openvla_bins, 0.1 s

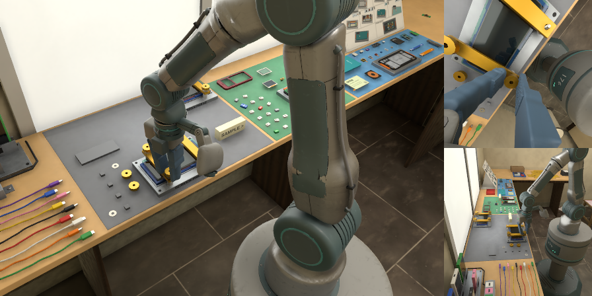R -118 63 950, -1 75 66, 82 38 -42, 24. Base. Camera 760, 6 -73 -68

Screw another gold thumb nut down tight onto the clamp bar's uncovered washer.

126 129 127 125 161 160 43 128 128 128
